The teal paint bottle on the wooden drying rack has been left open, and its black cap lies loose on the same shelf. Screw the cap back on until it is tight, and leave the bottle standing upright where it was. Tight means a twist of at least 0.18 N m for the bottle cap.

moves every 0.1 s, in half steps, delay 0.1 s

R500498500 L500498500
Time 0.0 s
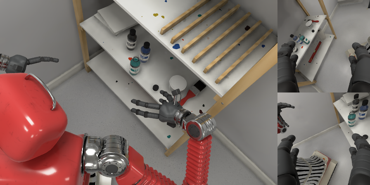C564 R534704339439555557579538548126t518426647i518574647m482574647r482426647e571732249 L434713363584555499471542414126t518574647i518426647m482426647r482574647e342746340

R502502501t500504500i500496500m500496500r500504500
R505506507500502500500t500507500i500493500m500493500r500507500
R512516517500506497500t500510500i500490500m500490500r500510500
R517528526501508496500t500510500i500490500m500490500r500510500
R524536534501510496500t500509500i500490500m500490500r500510500
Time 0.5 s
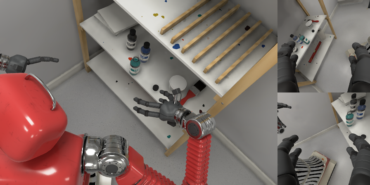C564 R536708342441556559581537545114t518435647i518565647m482565647r482435647e571733249 L434713363584555499471542414126t518574647i518426647m482426647r482574647e342746340

R529542541501514496500t500507500i500489500m500489500r500511500
R530546543502514494500t500505500i500489500m500489500r500511500
R530548543501514493500t500505500i500489500m500489500r500511500
R531548545501516493500t500506500i500489500m500489500r500511500
R531546545502516494500t500507500i500489500m500489500r500511500
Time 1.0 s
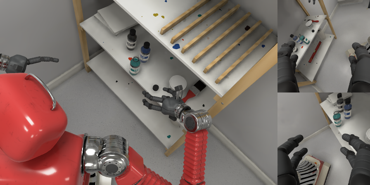C564 R544720353451558565587533536087t518446647i518549647m482549647r482451647e570734248 L434713363584555499471542414126t518574647i518426647m482426647r482574647e342746340

R528548545502516494500t500508500i500489500m500489500r500511500
R524550544501516493500t500509500i500490500m500490500r500510500
R520552543501518493500t500509500i500495500m500495500r500505500
R515554542502522491500t500509500i500496500m500496500r500504500
R511554541501524488500t500505500
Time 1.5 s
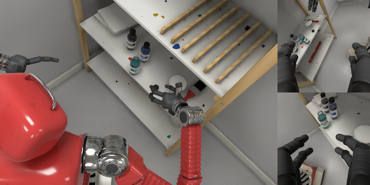C564 R551737367468560573594526520060t518460647i518536647m482536647r482464647e569736250 L434713363584555499471542414126t518574647i518426647m482426647r482574647e342746340

R508556542501524488500t500505500
R506552538502524491500t500504499i500494499m500494499r500506499
R504550534502524491500t500513497i500481495m500481495r500519495
R501548528500526490500t500501500i500499500m500499500r500501500
R499544524501526488500t500499501i500506501m500506501r500494501
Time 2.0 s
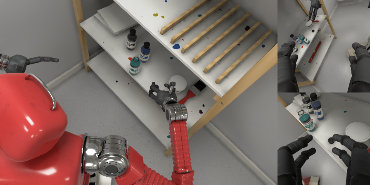C564 R554750377488561578598518501038t518470645i518524645m482524645r482476645e568739253 L434713363584555499471542414126t518574647i518426647m482426647r482574647e342746340

R497538520501524488500i500511502m500511502r500489502
R495534519500524490500 L500496497
R495532519500524490500
R497528520503524490500e465544528
R498524519503524490500
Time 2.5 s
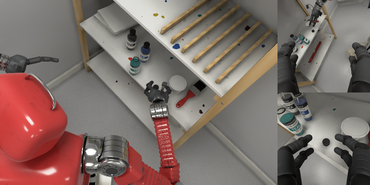C564 R553761383512561578597509478052t518466647i518534647m482534647r482466647e561750259 L434713363584555499471542414126t518574647i518426647m482426647r482574647e342746340

R498520519500526490500
R498514519500524490500
R498512516502520491500
R499508512501514493500
R499504507501510496500
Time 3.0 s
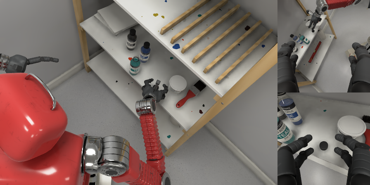C564 R553766388533558575591501459052t518466647i518534647m482534647r482466647e550761269 L434713363584555499471542414126t518574647i518426647m482426647r482574647e342746340

hold
R500498500500502500500
hold
hold
hold
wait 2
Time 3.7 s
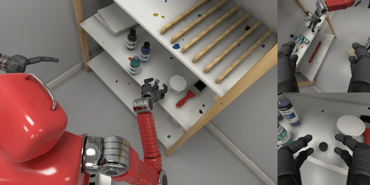C564 R553767389536557573590500455052t518466647i518534647m482534647r482466647e547763271 L434713363584555499471542414126t518574647i518426647m482426647r482574647e342746340

R500496497
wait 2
R500498500t500501500
R502504504t500504500i500496500m500496500r500504500
R504510508t500503499
R506522515t500508498i500489498m500489498r500511498e501500506
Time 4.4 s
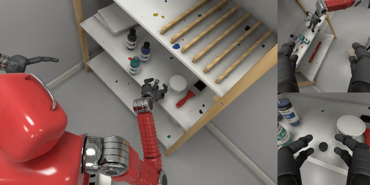C564 R553767389536557573590500455048t518468647i518533647m482533647r482467647e547764271 L434713363584555499471542414126t518574647i518426647m482426647r482574647e342746340

R510532520t500501500i500498500m500498500r500502500e499500507
R510536523t500504500i500495499m500495499r500505499e495504509
R508536522t500498501i500503501m500503501r500497501e491506508
R508528516e493504505
R505520509
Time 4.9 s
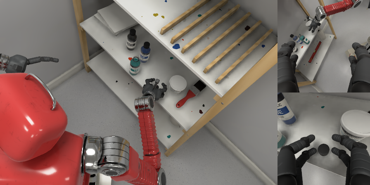C564 R556777395537557573589500455039t518472646i518527646m482527646r482473646e546764273 L434713363584555499471542414126t518574647i518426647m482426647r482574647e342746340

R502514504
R500508503
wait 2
Rt500502500i500498500m500498500r500502500
Rt500505500i500495500m500495500r500505500
Rt500505500
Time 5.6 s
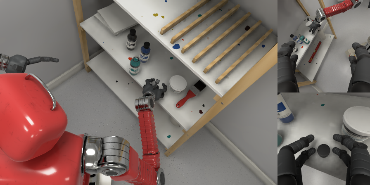C564 R556780396536557573590500455041t518472647i518529647m482529647r482471647e545765274 L434713363584555499471542414126t518574647i518426647m482426647r482574647e342746340

Rt500505500i500495500m500495500r500505500
Rt500505500i500495500m500495500r500505500
Rt500503499i500496499m500496499r500504499
Rt500507498i500490497m500490497r500510497
Rt500510496i500484494m500483494r500517494
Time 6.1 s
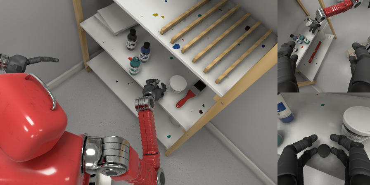C564 R556780396536557573590500455027t518479646i518522646m482523647r482477647e545765274 L434713363584555499471542414126t518574647i518426647m482426647r482574647e342746340

Rt500512496i500483494m500480493r500520493
Rt500508497r500519493
Rt500492504i500512505m500499501r500501501
Ri500515506
Rm500498501
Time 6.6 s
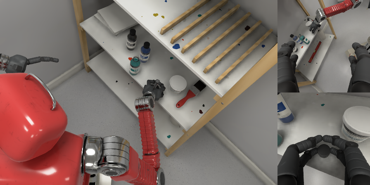C564 R556780396536557573590500455002t518489643i518507642m482522646r482478646e545765274 L434713363584555499471542414126t518574647i518426647m482426647r482574647e342746340

Rt500496501r500503500
R501496498
R500488500m500496499r500504499
R497476500
R493460502r500505498
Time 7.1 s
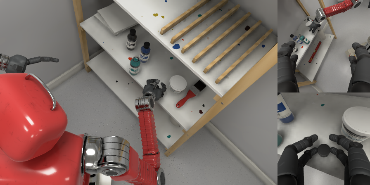C564 R556779396536557573590500455025t518479647i518520646m482523648r482477648e545765274 L434713363584555499471542414126t518574647i518426647m482426647r482574647e342746340

R485450503500498500500m500495498e514494521
R471440508500494500500
R459438514500492500500m500494498r500505498
R445438518500492500500
R438440520500492500500r500506498e494502559
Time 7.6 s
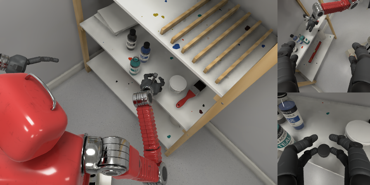C564 R550766398534557575591500459025t518479647i518520646m482522647r482478647e548764281 L434713363584555499471542414126t518574647i518426647m482426647r482574647e342746340

R434438522500490500500e492500565
R436438521500490500500m500494498r500507499e488498567
R437440519500490500500m500493498e483498570
R437440519500490500500e482496572
R444448517500492500500r500508498e479494565
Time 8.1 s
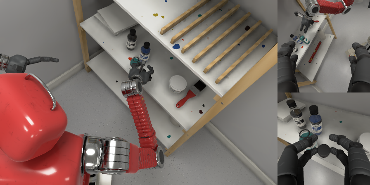C564 R533750404528557577594500466025t518479647i518520646m482522647r482478647e545764299 L434713363584555499471542414126t518574647i518426647m482426647r482574647e342746340

R453456514500494500500m500493498e482494555
R470470509500496500500
R482480506502496501500m500492498r500509498
R494490501
Rr500509497
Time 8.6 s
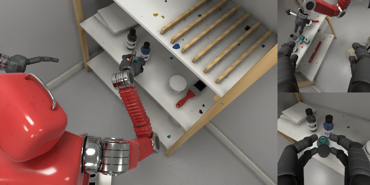C564 R522740408524557578596500471025t518479647i518520646m482522647r482478647e541763311 L434713363584555499471542414126t518574647i518426647m482426647r482574647e342746340

hold
Rm500491498r500510497
hold
R500496500
R501496506m500490497r500510497
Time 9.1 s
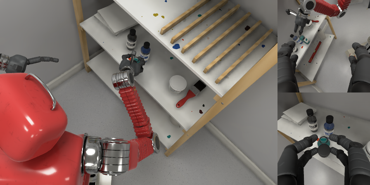C564 R522740408523557579596500472025t518479647i518520646m482522647r482479647e541763311 L434713363584555499471542414126t518574647i518426647m482426647r482574647e342746340

R503498512
R506498525m500489497
R510496536
R512498540
R510500539500500500500r500511496
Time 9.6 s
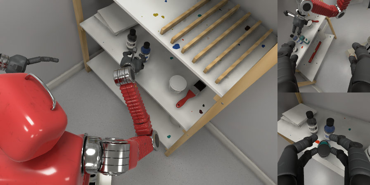C564 R523740413523557579596500472025t518479647i518520646m482522647r482479647e540762315 L434713363584555499471542414126t518574647i518426647m482426647r482574647e342746340

R509504530e502492514
R507508521m500488496e503496505
R503512510e501502496
R500516503e500504490
R500516500m500488496
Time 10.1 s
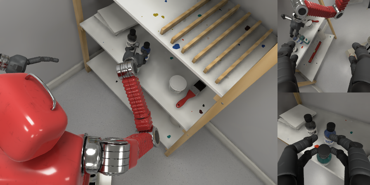C564 R525743421523557579596500472025t518479647i518520646m482522647r482479647e540761317 L434713363584555499471542414126t518574647i518426647m482426647r482574647e342746340

R501512498r500512496
R500508497m500488496
R500506497
Rm500487496
Rr500513496
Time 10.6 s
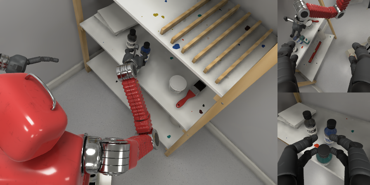C564 R526746421523557579596500472025t518479647i518520646m482521647r482478647e540762315 L434713363584555499471542414126t518574647i518426647m482426647r482574647e342746340

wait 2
Rt500497500i500504500m500491497r500509497
Rt500493500i500507500m500495497r500505497
Rt500490500i500510500m500500498r500500498
Rt500491500i500510500m500503498r500497498
Rm500505499r500496499
Rm500506500r500495500
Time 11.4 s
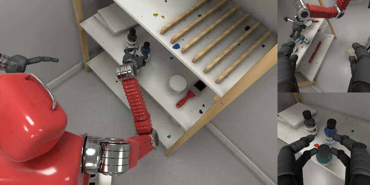C564 R526747421523557579596500472046t518469647i518530647m482523645r482476645e540762315 L434713363584555499471542414126t518574647i518426647m482426647r482574647e342746340

Ri500501500m500507501r500493501
Rm500506502r500494502
Rt500498500i500502500m500506502r500493502 L504500501496498502500t500496500i500504500m500504500r500496500
R500500500t500494500i500505500m500508501r500492501 L509504505491494505500t500493500i500507500m500507500r500493500
R500508500503500500500t500491500i500509500m500510500r500490500 L517508511486488512500t500490500i500510500m500510500r500490500
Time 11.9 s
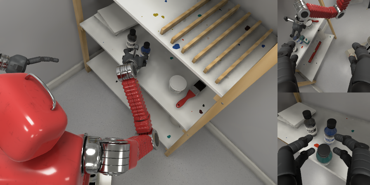C564 R525747421523557579596500472050t518467647i518533647m482532646r482468646e540762315 L434713363583555499472541413126t518573647i518427647m482427647r482573647e342746341

R500516497508498499500t500491500i500510500m500510500r500490500 L529514518481484518500t500490500i500510500m500510500r500490500
R499526494518494496500i500507500 L539520525480484525500t500491500i500510500m500510500r500490500
R501536493525492494500 L547524531482484529500t500493500i500511500m500511500r500489500
R502542491531492493500e508518412 L551526532485484532500t500495500i500511500m500511500r500489500e547452560
R502544491535492494500e502516410 L551528532487484533500t500495500i500511500m500511500r500489500e540442556
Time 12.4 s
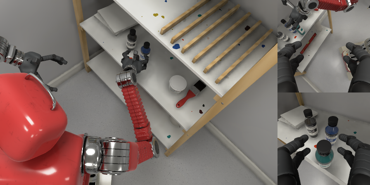C564 R525753420521547586597501475070t518457647i518543647m482543647r482457647e540765304 L442719369572570499478521405100t518558647i518442647m482442647r482558647e350739351

R500546490538490494500e486518410 L551528532488484534500t500494500i500504500m500504500r500496500e538434555
R500550490539488492500 L551528535490484533500t500493500i500504500m500504500r500496500e545430553
R499544492536490493500 L551528535493482532500t500497500i500501500m500501500r500499500e550434547
R498538493531490493500 L551528532493482532500t500493501i500519499m500519499r500481499e556434542
R498530493525492494500 L553528533493482532500t500502500i500501500m500501500r500499500e566432536
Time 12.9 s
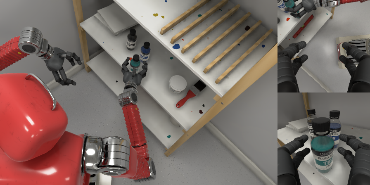C564 R525765419515516598599501484071t518457647i518543647m482543647r482457647e535771283 L456728379547588499489505401082t518550647i518452647m482452647r482548647e362722366

R499518494518496496500 L553528533494480531500t500499500i500499500m500499500r500501500e569434529
R497510498510498497500 L553528533495480532500t500499499e576434524
L553530533497480533500e585434518
L549528531499478530500e585450508
L545524527499474527500t500499500e581454500
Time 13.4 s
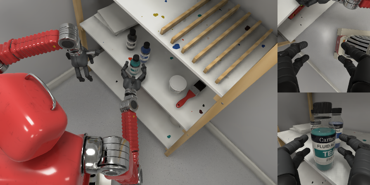C564 R525771418511502599599499489071t518457647i518543647m482543647r482457647e523774277 L469737388517599499507498400076t518547647i518455647m482455647r482545647e383704373

L534518522500474520500e565460498
R501496498 L523510516500478513500e544476496
L511504509501486506500
L504500501500494503500
hold
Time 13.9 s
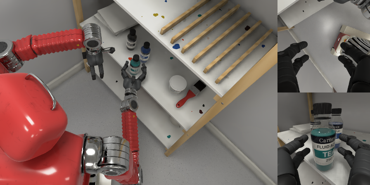C564 R525770418512502599599500488071t518457647i518543647m482543647r482457647e524774277 L477742394500600500528500404076t518546647i518454647m482454647r482546647e399695373

hold
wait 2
L501496498
L501494498
L500494497
hold
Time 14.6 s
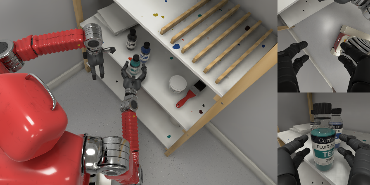C564 R525770418512502599599500488071t518457647i518543647m482543647r482457647e524774277 L477742394500600500528500404076t518546647i518454647m482454647r482546647e399695373

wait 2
Rt500503500i500496500m500497500r500503500
Rt500507500i500493500m500493500r500507500
Rt500510500i500490500m500490500r500510500
Rt500511500i500489500m500488500r500512500
Rt500504500i500497500m500497500r500504500
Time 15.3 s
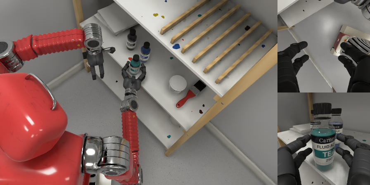C564 R525770418512502599599500488055t518465647i518536647m482536647r482464647e524774277 L477742394500600500528500404076t518546647i518454647m482454647r482546647e399695373

Rt500508498i500488498m500489498r500511498
Rt500518494i500474492m500475492r500526492
Rt500528489i500461484m500461484r500539484
Rt500528490i500461484m500461484r500539484
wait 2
R498494496 L501496498500474500500t500497500i500503500m500503500r500497500
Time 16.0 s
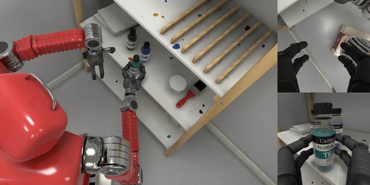C564 R525770418512502599599500488043t518471646i518530646m482530646r482470646e524774278 L477742394500600500528500404076t518546647i518454647m482454647r482546647e399695373

R497488495 L501496498500446500500t500493500i500507500m500507500r500493500
R492482494502498501500 L500498497500418500500t500490500i500510500m500510500r500490500
R487476490 L500498497500400500500t500489500i500511500m500511500r500489500
R480478484500496500500 L498496499500394500500t500489500i500512500m500512500r500488500
R469484478500492500500 L498496499502390501500t500495499i500508499m500508499r500492499
